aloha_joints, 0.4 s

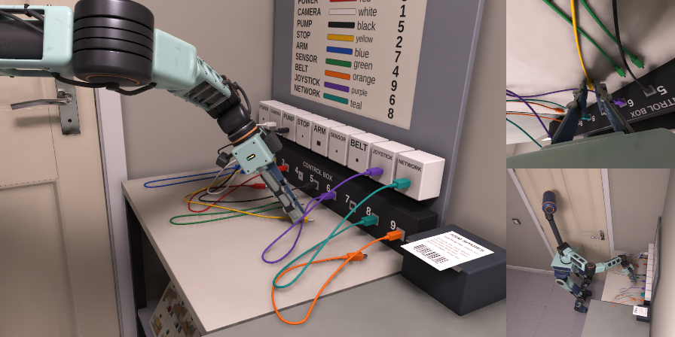R joints 37 88 70 90 -124 73 100, 698 -44 26, 46 -33 -82, 59 81 0, 18. Torso joints 394. Base. Camera 249 -744 405, 42 84 -33, 90 -44 1
[0.640, 1.528, 1.227, 1.563, -2.164, 1.269, 1.743, 0.13, 0.394, 0.000, 0.000, 0.000]

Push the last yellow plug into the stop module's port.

[0.640, 1.528, 1.226, 1.562, -2.164, 1.269, 1.743, 0.00, 0.394, 0.000, 0.000, 0.000]
